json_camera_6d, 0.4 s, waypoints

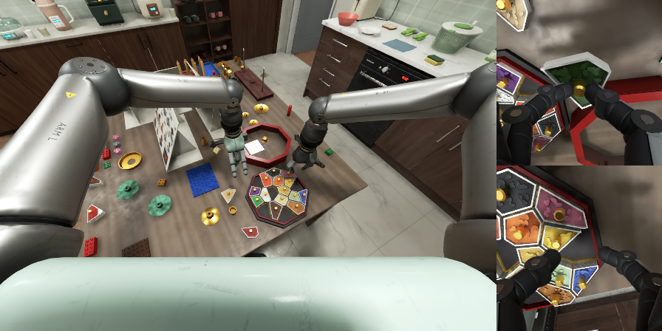R 220 16 727, 3 55 83, 96 -24 13, 36, tips 0 -28 145, 23 98 133, 0 26 146, -23 103 129. L -54 -35 728, 1 57 82, -25 -79 56, 8, tips 0 14 145, 23 -89 140, 0 -12 146, -23 -89 140. Base. Head 0 56. Camera 724, 0 -56 -83
{"right": {"position": [0.220, 0.016, 0.727], "rotation": [-0.273, -0.797, 0.539, 0.962, -0.244, 0.126], "gripper": 0.036, "thumb": [0.000, -0.028, 0.145], "index": [0.023, 0.098, 0.133], "middle": [0.000, 0.026, 0.146], "ring": [-0.023, 0.103, 0.129]}, "left": {"position": [-0.054, -0.035, 0.728], "rotation": [-0.969, 0.209, -0.133, -0.247, -0.794, 0.556], "gripper": 0.008, "thumb": [0.000, 0.014, 0.145], "index": [0.023, -0.089, 0.140], "middle": [0.000, -0.012, 0.146], "ring": [-0.023, -0.089, 0.140]}, "base": [0.000, 0.000, 0.000], "head": [-0.002, 0.972]}

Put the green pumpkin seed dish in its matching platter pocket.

{"right": {"position": [0.220, 0.017, 0.728], "rotation": [-0.273, -0.797, 0.540, 0.962, -0.244, 0.126], "gripper": 0.036, "thumb": [0.000, -0.027, 0.145], "index": [0.023, 0.102, 0.130], "middle": [0.000, 0.026, 0.146], "ring": [-0.023, 0.103, 0.129]}, "left": {"position": [0.012, 0.053, 0.671], "rotation": [-0.824, 0.471, -0.315, -0.566, -0.673, 0.476], "gripper": 0.000, "thumb": [0.000, 0.003, 0.140], "index": [0.023, -0.084, 0.143], "middle": [0.000, 0.005, 0.138], "ring": [-0.023, -0.083, 0.144]}, "base": [0.000, 0.000, 0.000], "head": [0.001, 0.970]}
